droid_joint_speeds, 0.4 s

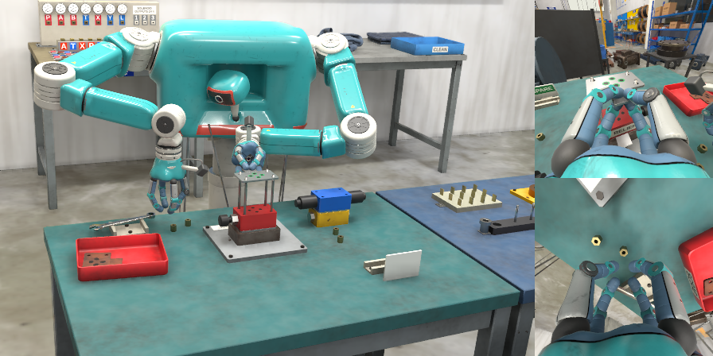R joints 67 54 -75 113 -102 81 -34, 402 -208 63, 0 -1 -100, 28 -96 1, 22, tips 0 -18 123, 18 0 123, 0 17 123, -17 0 123. L joints 59 16 -90 113 -32 -101 -133, 438 -20 165, 99 -16 -4, -9 -72 69, 2, tips 0 8 122, 9 0 123, 0 -7 122, -7 0 122. Torso joints 470. Base. Camera 1977 -307 707, -92 20 -34, 19 98 5

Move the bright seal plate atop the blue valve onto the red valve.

[0.00, 0.00, 0.00, 0.00, 0.00, 0.00, 0.00, 0.83, 0.000, 0.000, 0.000, 0.000, 0.000, 0.000, 0.000, 0.000, 0.000, 0.000, 0.000, 0.000, -0.07, -0.02, -0.08, -0.12, -0.07, 0.06, 0.10, 1.00, 0.000, 0.000, 0.000, 0.000, 0.000, -0.003, 0.000, 0.000, 0.000, 0.000, 0.000, 0.000, 0.000, 0.000, 0.000, 0.000]
